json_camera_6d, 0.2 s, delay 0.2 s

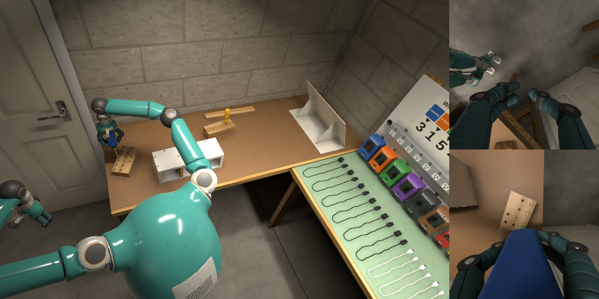R -556 -40 1301, -11 62 77, -93 21 -30, 35, tips 0 -26 145, 12 26 146, -12 27 146. L -719 281 1032, -13 63 77, -95 -30 9, 14, tips 0 16 146, 12 -15 147, -12 -15 147. Base. Camera 1234, 12 -63 -77
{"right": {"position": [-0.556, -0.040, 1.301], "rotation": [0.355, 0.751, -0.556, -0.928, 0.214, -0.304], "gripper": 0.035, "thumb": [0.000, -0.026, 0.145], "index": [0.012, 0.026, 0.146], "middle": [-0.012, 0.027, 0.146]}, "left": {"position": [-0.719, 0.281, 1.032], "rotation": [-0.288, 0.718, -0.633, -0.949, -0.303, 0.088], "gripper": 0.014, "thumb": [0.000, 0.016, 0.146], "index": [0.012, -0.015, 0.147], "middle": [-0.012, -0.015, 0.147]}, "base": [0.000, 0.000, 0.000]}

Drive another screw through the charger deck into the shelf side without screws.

{"right": {"position": [-0.554, -0.034, 1.305], "rotation": [0.346, 0.758, -0.553, -0.931, 0.205, -0.302], "gripper": 0.021, "thumb": [0.000, 0.009, 0.128], "index": [0.012, -0.003, 0.135], "middle": [-0.012, -0.003, 0.134]}, "left": {"position": [-0.719, 0.281, 1.032], "rotation": [-0.288, 0.718, -0.633, -0.949, -0.303, 0.088], "gripper": 0.014, "thumb": [0.000, 0.016, 0.146], "index": [0.012, -0.015, 0.147], "middle": [-0.012, -0.015, 0.146]}, "base": [0.000, 0.000, 0.000]}
